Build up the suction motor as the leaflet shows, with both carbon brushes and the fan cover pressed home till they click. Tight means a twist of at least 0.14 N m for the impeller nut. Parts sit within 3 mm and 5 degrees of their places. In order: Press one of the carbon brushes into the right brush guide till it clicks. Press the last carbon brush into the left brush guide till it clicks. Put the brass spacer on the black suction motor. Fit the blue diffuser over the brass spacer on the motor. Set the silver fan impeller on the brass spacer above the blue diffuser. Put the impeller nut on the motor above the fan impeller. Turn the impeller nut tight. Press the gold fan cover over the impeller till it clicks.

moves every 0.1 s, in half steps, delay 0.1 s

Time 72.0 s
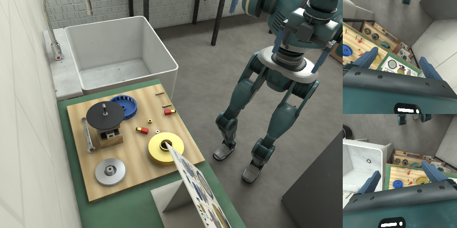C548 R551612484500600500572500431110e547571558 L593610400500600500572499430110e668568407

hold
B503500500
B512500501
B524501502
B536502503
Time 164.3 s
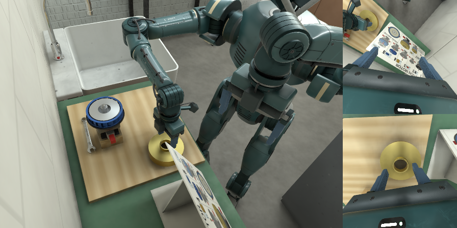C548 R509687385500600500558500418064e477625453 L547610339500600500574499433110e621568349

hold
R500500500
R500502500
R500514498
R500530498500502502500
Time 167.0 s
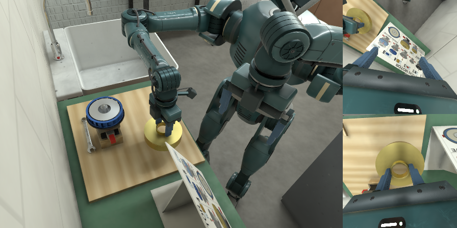C548 R504669386500600500557500418046e476617456 L547610339500600500574500433110e621568349

R413408518
R407418519
R396436522
R389458527500500500500
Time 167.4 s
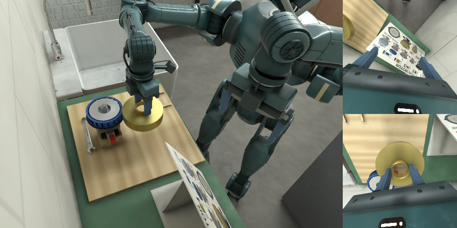C548 R486649389500600500557500418046e475609462 L547610339500600500574500433110e621568349

R389478527e497490522
R397492525
R419504520
R437512516502500500500
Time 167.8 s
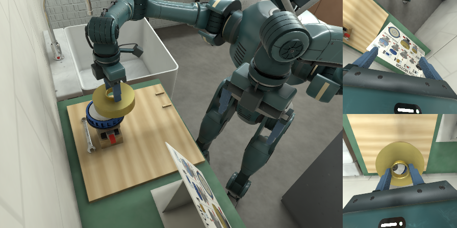C548 R463643395501600500557500418046e475607467 L547609340500600499574499433110e621567349

R461524509
R483534502
R496538499
R500538500
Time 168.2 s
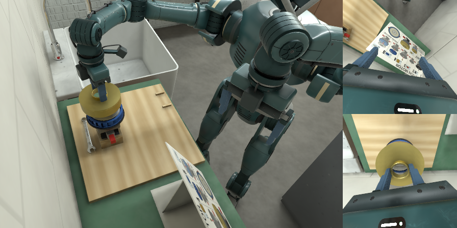C548 R454648397501600501557500418046e474610467 L547610339500600500574499433110e621568349

R502526500
hold
R500500500
hold
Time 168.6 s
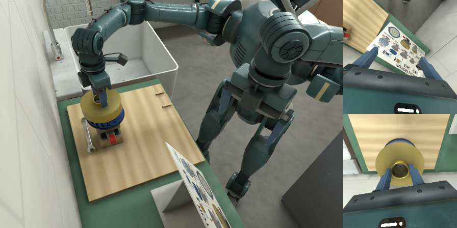C548 R454653397500600501557501418046e474612468 L547610339500600500574499433110e621568349

hold
R504500501
R507500504
R507504504
R505506503
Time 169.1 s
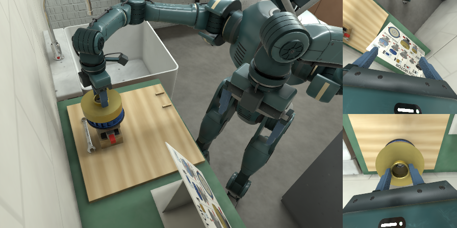C548 R455653397500600501557500418046e474612468 L547610339500600500574499433110e621568349

R504510501
R502510500
R500510500
R500510500
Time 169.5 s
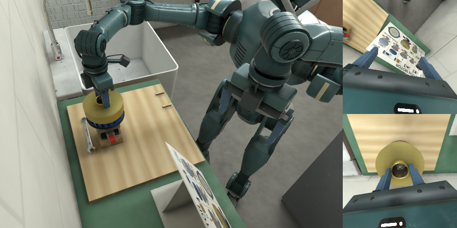C548 R456655398500600501557500418046e474613469 L547610339500600500574499433110e621568349

R500510500
R500510500
R500510500
R500512500
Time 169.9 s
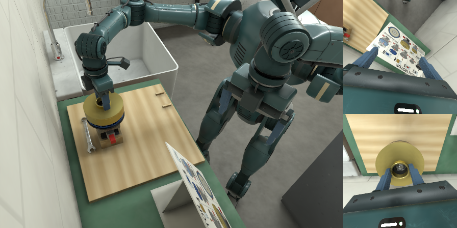C548 R456657398500600501557500418046e474614469 L547610339500600500574499433110e621567349

R500510500
R500510502
R500510502
R500510500e501498506
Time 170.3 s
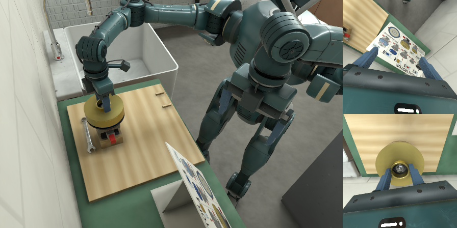C548 R456660398500600501557500418046e473615470 L547610339500600500574499433110e621567349

R500510498
R500510500
R500514500
R500518500
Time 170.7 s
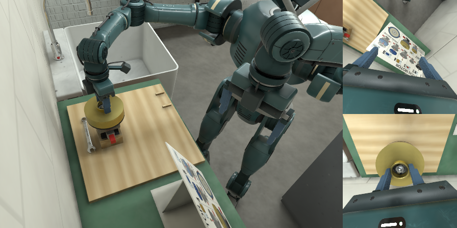C548 R456661398500600501557501418046e473615470 L547610340500600499574499433110e621567349

R500522500
R500526500
R500530500
R500534500
R496500499500500500500
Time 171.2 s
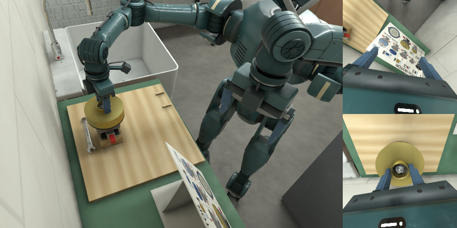C548 R456661398500600500556500417046e473616470 L547609340500600499574500433110e621567349

R498500500500498498500
hold
hold
hold
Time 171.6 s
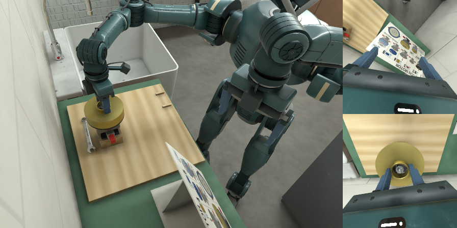C548 R456662398500600500556500417046e473616470 L547610339500600500574499433110e621567349

hold
R500500500500498500540
R500500500500496500540
R500500500500498498540
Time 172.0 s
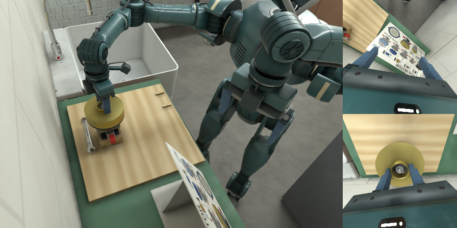C548 R456662398500600500556500417051e473616470 L547610339500600500574499433110e621567349

R500500500500500498540
R500500500500500500540
R500500500500498500532
hold
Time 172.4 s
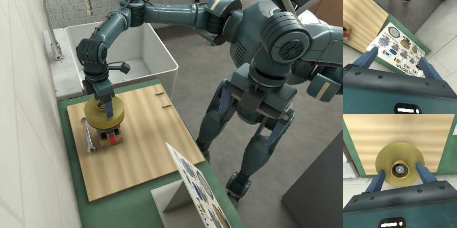C548 R456662398501600500557500418087e473616470 L547610339500600500574499433110e621567349

hold
hold
hold
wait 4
R500496500
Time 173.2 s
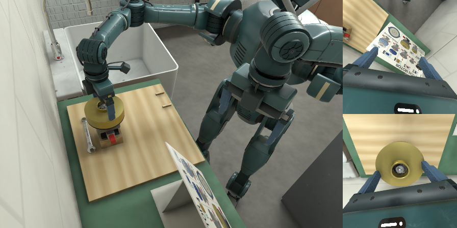C548 R456662398501600500557500418110e473616470 L547610339500600500574499433110e621567349

R502480500
R508460502
R527446508
R551438518
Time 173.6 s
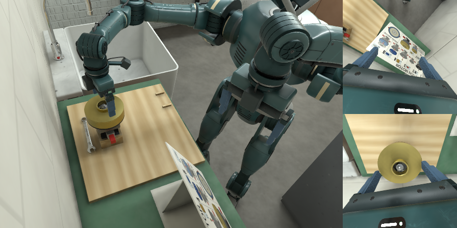C548 R457656398501600500557500418110e473614470 L547610339500600500574499433110e621567349

R572440527
R581446530e501476531
R577456529
R566464524
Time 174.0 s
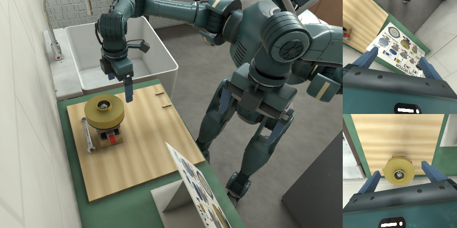C548 R472644403500600500558500418110e473610475 L547610339500600500574499433110e621567349

R551474518
R534482512e502486507
R517490506e503484505
L500500500
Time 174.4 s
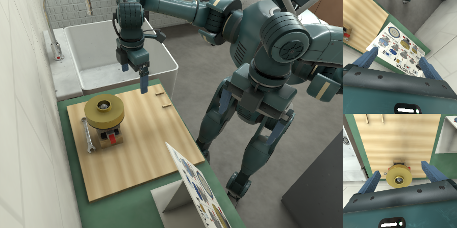C548 R481639407500600500557500418110e474607478 L547610339500600500574499433110e621567349

hold
hold
hold
hold
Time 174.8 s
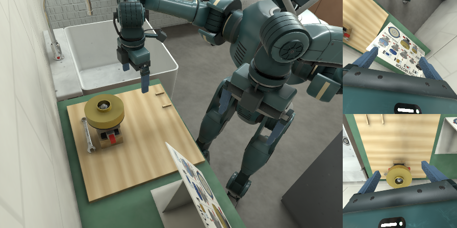C548 R481639407500600500557500418110e474606479 L547610339500600500574499433110e621567349

hold
hold
hold
hold
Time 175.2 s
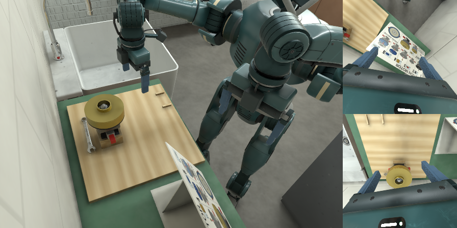C548 R481639407500600500557500418110e474606479 L547610339500600500574499433110e621567349

hold
hold
hold
hold
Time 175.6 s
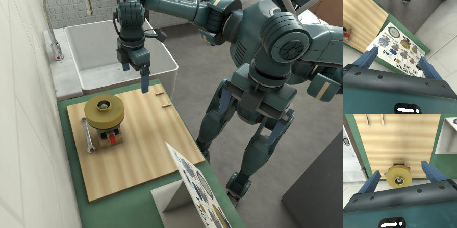C548 R481639407500600500557500418110e474606479 L547610339500600500574499433110e621567349

done
